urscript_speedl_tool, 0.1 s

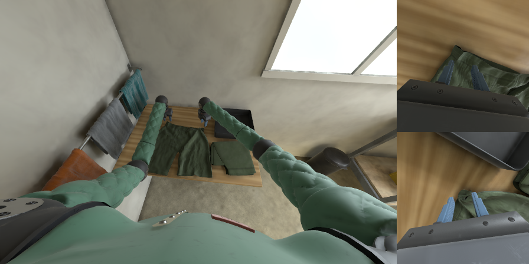R 46 820 729, 0 100 0, 52 0 -85, 41. L -260 820 767, 0 100 9, 100 0 -9, 41. Base. Head 6 52. Camera 1686, 0 79 61, 100 0 0

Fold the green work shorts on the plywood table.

speedl(in_tool([-0.010, 0.009, 0.023, 0.00, 0.00, 0.43]), a=5) # right
rq_move(160) # right
speedl(in_tool([-0.011, 0.019, 0.029, 0.00, 0.00, 0.00]), a=5) # left
rq_move(160) # left
set_base([0.000, 0.000, 0.00])
set_head([0.00, 0.00])
